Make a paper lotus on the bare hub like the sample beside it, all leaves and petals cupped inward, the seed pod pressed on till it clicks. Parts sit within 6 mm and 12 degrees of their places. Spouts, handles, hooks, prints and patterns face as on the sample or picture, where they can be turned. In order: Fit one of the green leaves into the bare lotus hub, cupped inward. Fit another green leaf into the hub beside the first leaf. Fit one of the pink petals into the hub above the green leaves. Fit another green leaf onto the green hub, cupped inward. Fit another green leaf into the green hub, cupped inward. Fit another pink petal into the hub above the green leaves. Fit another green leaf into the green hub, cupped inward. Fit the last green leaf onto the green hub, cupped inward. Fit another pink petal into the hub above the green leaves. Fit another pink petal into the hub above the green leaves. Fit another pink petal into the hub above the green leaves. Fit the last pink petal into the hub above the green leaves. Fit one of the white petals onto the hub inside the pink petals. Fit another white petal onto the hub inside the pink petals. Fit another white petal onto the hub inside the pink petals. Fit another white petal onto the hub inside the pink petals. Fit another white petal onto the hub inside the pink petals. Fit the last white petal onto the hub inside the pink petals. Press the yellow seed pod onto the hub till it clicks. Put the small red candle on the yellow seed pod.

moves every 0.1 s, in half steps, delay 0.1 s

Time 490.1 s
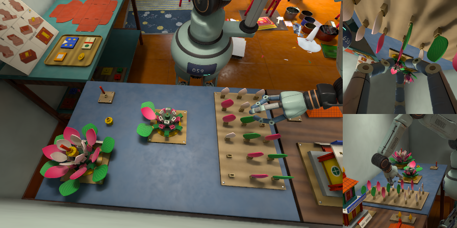C560 R579634325425564514479497402025t500479647i518511646m483510646e588531357

R549542498509482519500
R537544501505488513500
R514542502501492507500
R488538501
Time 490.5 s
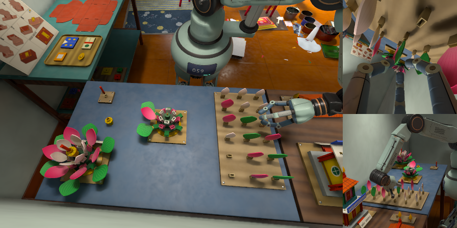C560 R588643325416553508491500400025t500479647i518511646m483510646e597545357

R468534503
R457530503
R459524504
R471518502
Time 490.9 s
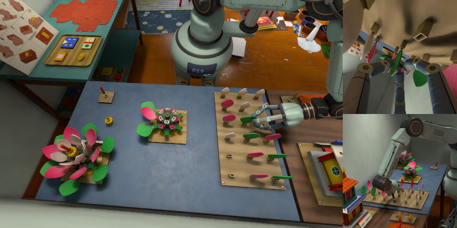C560 R581650325415553507492500400025t500479647i518511646m483510646e595546355

R484510502
hold
hold
R500500500
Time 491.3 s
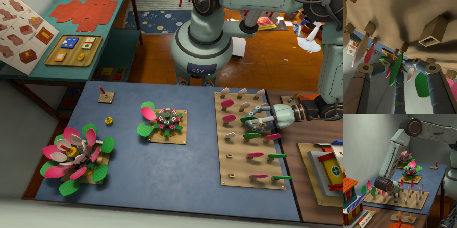C560 R578652326415553507492500400025t500479647i518511646m483510646e594546354

hold
R499500502502500501500t500505500i496498500m503498500
hold
R499500502t500506500i496497500m503498500
R499500502t500505500i496497500m503498500
R501500503t500505500i496497500m503498500
